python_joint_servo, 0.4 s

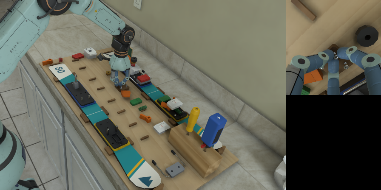R joints -5 31 90 -1 51 -8, 531 51 39, 0 0 -100, 97 25 0, 6, tips 0 -8 147, 13 8 147, -8 5 147. Torso joints 279. Base. Camera -33 -741 750, 53 58 -62, 80 -59 13
arm.servo_j([-0.093, 0.547, 1.570, -0.014, 0.891, -0.147])
arm.gripper.move(0.006)
arm.move_thumb(0.000, -0.008, 0.147)
arm.move_index(0.013, 0.008, 0.147)
arm.move_middle(-0.008, 0.005, 0.147)
torso.move(0.279)
base.move(0.000, 0.000, 0.000)

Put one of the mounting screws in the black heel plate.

arm.servo_j([-0.093, 0.541, 1.568, -0.014, 0.900, -0.147])
arm.gripper.move(0.000)
arm.move_thumb(0.000, -0.005, 0.144)
arm.move_index(0.005, 0.003, 0.143)
arm.move_middle(-0.004, 0.003, 0.144)
